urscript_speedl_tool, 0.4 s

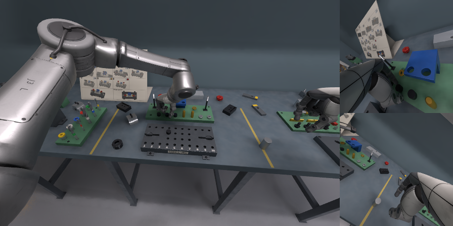R 412 280 286, 0 100 0, 9 0 100, 20, tips 14 25 134, 17 75 135, 7 47 80, -11 43 71. L -15 428 503, 0 100 1, 71 0 -70, 15, tips 15 -28 135, 16 -73 136, 7 -47 80, -11 -43 71. Base. Head 5 40. Camera 464, 0 65 76, 100 0 0

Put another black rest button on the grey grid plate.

speedl(in_tool([0.000, 0.000, 0.000, 0.00, 0.00, 0.00]), a=5) # right
rq_move(207) # right
set_thumb([0.000, 0.000, 0.000]) # right
set_index([0.000, 0.000, 0.000]) # right
set_middle([0.000, 0.000, 0.000]) # right
set_ring([0.000, 0.000, 0.000]) # right
speedl(in_tool([0.000, 0.000, 0.001, 0.00, 0.00, 0.00]), a=5) # left
rq_move(237) # left
set_thumb([0.002, -0.016, 0.001]) # left
set_index([0.001, 0.013, 0.000]) # left
set_middle([0.000, 0.000, 0.000]) # left
set_ring([0.000, 0.000, 0.000]) # left
set_base([0.000, 0.000, 0.000])
set_head([0.00, 0.00])
